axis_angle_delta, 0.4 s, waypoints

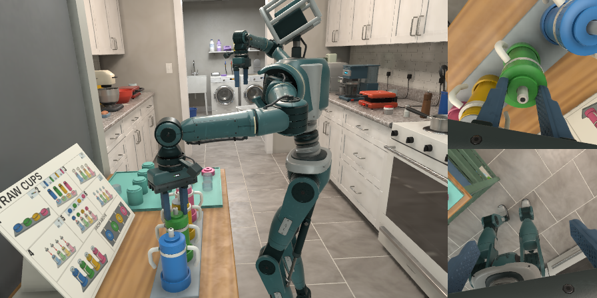R 315 -158 371, 0 0 -100, 0 -100 0, 110. L 190 691 139, 0 1 -100, 54 84 1, 35. Base. Camera -205 1281 522, 38 -87 -30, -92 -39 -3

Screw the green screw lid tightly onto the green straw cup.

right position: 0.1 0.2 0.1; rotation: -0.95 0.26 0.17 0.1
left position: 0.0 0.0 -0.8; rotation: 0.00 0.01 -1.00 49.6; gripper: 1.9
base: 0.0 0.0 0.0
